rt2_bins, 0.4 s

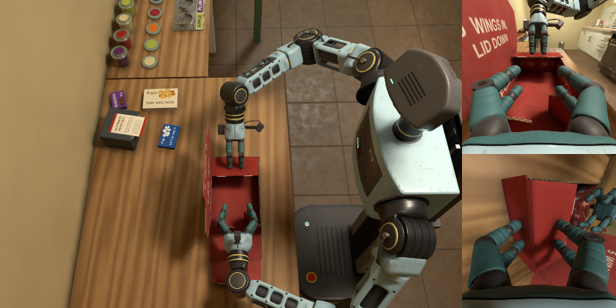R 457 -108 938, 0 65 -76, -1 76 65, 50, tips 18 -34 130, 19 32 131, -19 32 131, -19 -33 130. L 452 65 952, 1 -100 -9, -100 -1 -1, 56, tips 18 36 131, 19 -36 131, -19 -36 131, -19 36 131. Base. Camera 439 514 2184, 2 -46 -89, -100 0 -3

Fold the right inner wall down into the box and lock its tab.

0 128 129 123 94 128 127 156 128 127 129 128 130 128 128 129 128 128 126 129 128 128 128 128 128 128 127 128 128 128 128 128 128 128 128 128 128 128 128 128 128 128
